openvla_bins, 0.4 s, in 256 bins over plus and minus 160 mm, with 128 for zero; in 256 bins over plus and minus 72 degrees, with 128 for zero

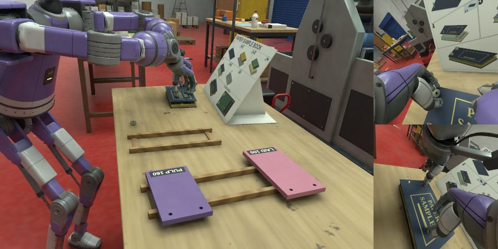R -20 -133 1213, -2 91 41, 65 -29 70, 45, tips 15 17 125, 21 76 125, 4 77 125, -12 78 122. L -11 -192 1333, -2 92 40, -61 30 -73, 26, tips 15 -26 124, 23 -68 125, 7 -68 125, -10 -40 66. Base. Camera 419, 3 -91 -41

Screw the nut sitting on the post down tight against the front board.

128 128 128 128 128 128 119 128 129 128 128 128 129 128 128 128 128 128 128 128 128 128 128 127 127 61 128 126 128 128 130 128 128 130 128 128 128 128 128 128 128
